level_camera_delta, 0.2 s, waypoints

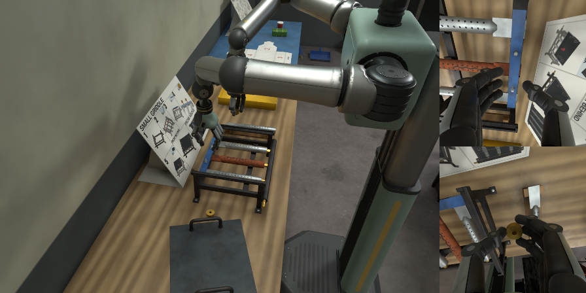R 62 765 1228, 1 100 1, 34 -1 94, 24, tips 0 -19 145, 23 13 145, 0 23 147, -23 11 145. L -49 789 1026, 6 100 -2, -97 6 23, 34, tips 0 27 145, 23 -25 147, 0 -25 147, -23 -25 146. Base. Camera 933, 0 62 79, 100 1 0

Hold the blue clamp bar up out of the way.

R501500501501501500485t500510497i500500500m500486496r500499500 L499500499500500500499t500500500i500499500m500500500r500499500 B500500500
